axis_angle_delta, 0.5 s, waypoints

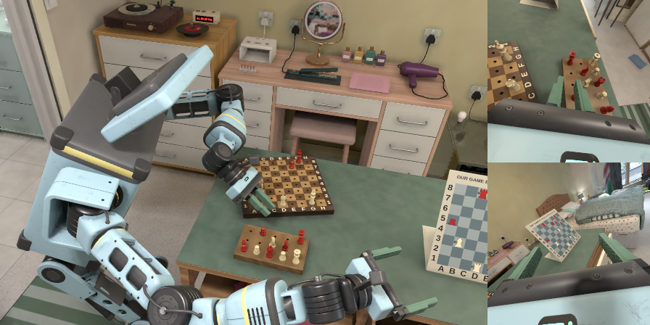R 787 -453 1168, 93 35 -8, 34 -93 -15, 110. L 518 -113 1026, 71 -40 -57, -49 -87 0, 21. Base. Camera 431 -981 1848, 1 80 -60, 100 0 2

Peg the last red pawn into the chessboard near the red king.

left position: -1.4 -2.5 -1.7; rotation: -0.07 -0.06 -1.00 6.5
